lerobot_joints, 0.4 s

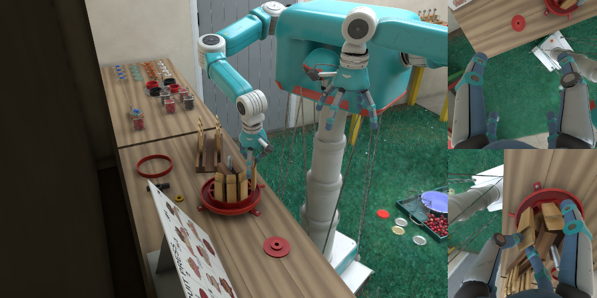R joints 80 21 -85 80 -89 82 -46, 417 -36 999, -14 -8 -99, 50 -86 0, 2, tips 0 -7 122, 76 0 121, 0 8 123, -76 0 122. L joints 87 68 -61 114 -74 99 -23, 400 242 1244, 1 1 -100, 0 -100 -1, 126, tips 0 73 123, 73 0 123, 0 -73 123, -73 0 123. Torso joints 601. Base. Camera 1166 615 1664, -58 -61 -53, -71 70 -3
{"right_j1.pos": 80.4, "right_j2.pos": 20.5, "right_j3.pos": -85.1, "right_j4.pos": 80.2, "right_j5.pos": -89.3, "right_j6.pos": 82.3, "right_j7.pos": -45.8, "right_grip.pos": 2, "right_thumb_x.pos": 0.0, "right_thumb_y.pos": -7.3, "right_thumb_z.pos": 122.3, "right_index_x.pos": 76.3, "right_index_y.pos": 0.0, "right_index_z.pos": 121.4, "right_middle_x.pos": 0.0, "right_middle_y.pos": 8.1, "right_middle_z.pos": 122.7, "right_ring_x.pos": -76.3, "right_ring_y.pos": 0.0, "right_ring_z.pos": 121.7, "left_j1.pos": 86.8, "left_j2.pos": 67.6, "left_j3.pos": -61.2, "left_j4.pos": 113.7, "left_j5.pos": -74.3, "left_j6.pos": 99.1, "left_j7.pos": -23.2, "left_grip.pos": 100, "left_thumb_x.pos": 0.0, "left_thumb_y.pos": 72.7, "left_thumb_z.pos": 123.1, "left_index_x.pos": 72.8, "left_index_y.pos": 0.0, "left_index_z.pos": 123.1, "left_middle_x.pos": 0.0, "left_middle_y.pos": -72.8, "left_middle_z.pos": 123.1, "left_ring_x.pos": -72.8, "left_ring_y.pos": 0.0, "left_ring_z.pos": 123.1, "t1.pos": 600.8, "forward.pos": 0.0, "left.pos": 0.0, "turn_left.pos": 0.0}

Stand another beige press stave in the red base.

{"right_j1.pos": 80.3, "right_j2.pos": 20.9, "right_j3.pos": -85.0, "right_j4.pos": 78.9, "right_j5.pos": -89.3, "right_j6.pos": 82.2, "right_j7.pos": -46.9, "right_grip.pos": 0, "right_thumb_x.pos": 0.0, "right_thumb_y.pos": 7.8, "right_thumb_z.pos": 112.1, "right_index_x.pos": 76.4, "right_index_y.pos": 0.0, "right_index_z.pos": 121.3, "right_middle_x.pos": 0.0, "right_middle_y.pos": -14.9, "right_middle_z.pos": 106.1, "right_ring_x.pos": -76.0, "right_ring_y.pos": 0.0, "right_ring_z.pos": 121.9, "left_j1.pos": 86.8, "left_j2.pos": 67.5, "left_j3.pos": -61.2, "left_j4.pos": 113.6, "left_j5.pos": -74.3, "left_j6.pos": 99.2, "left_j7.pos": -23.2, "left_grip.pos": 100, "left_thumb_x.pos": 0.0, "left_thumb_y.pos": 72.7, "left_thumb_z.pos": 123.1, "left_index_x.pos": 72.8, "left_index_y.pos": 0.0, "left_index_z.pos": 123.1, "left_middle_x.pos": 0.0, "left_middle_y.pos": -72.8, "left_middle_z.pos": 123.1, "left_ring_x.pos": -72.8, "left_ring_y.pos": 0.0, "left_ring_z.pos": 123.1, "t1.pos": 600.9, "forward.pos": 0.2, "left.pos": 0.0, "turn_left.pos": 0.0}
